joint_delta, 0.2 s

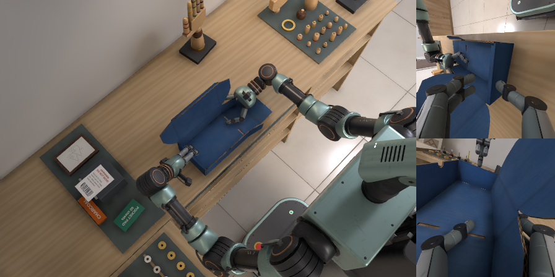R joints 27 4 57 74 -85 -27, 576 -56 23, 10 94 -34, 93 3 36, 48, tips 0 -27 143, 12 41 147, -12 35 147. L joints 21 17 93 64 -101 -73, 529 168 100, 9 -72 -69, 2 70 -72, 35, tips 0 27 145, 12 -26 146, -12 -25 146. Torso joints 682. Base. Camera 158 432 1402, 27 -26 -93, -71 -71 -1

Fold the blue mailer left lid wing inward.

R498497487490514479505t500493502i500497500m500500500 L486511509517525469499t500500500i500500500m500500500 T499 B500500500
